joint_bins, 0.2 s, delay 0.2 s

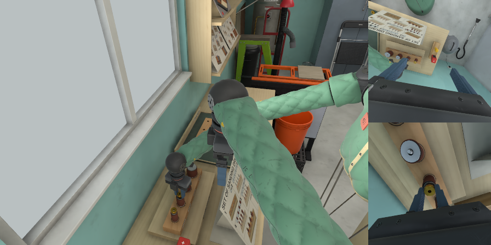R joints 62 9 -72 75 -120 94 166, 834 133 148, -1 0 -100, -97 26 1, 27. L joints 105 64 -83 121 106 -104 60, 619 319 583, 0 0 -100, 0 100 0, 110. Torso joints 863. Base. Camera 581 770 1058, 25 -77 -59, -96 -26 -6

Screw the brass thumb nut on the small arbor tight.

128 128 128 128 128 128 128 97 128 128 128 128 128 128 128 255 128 128 128 128
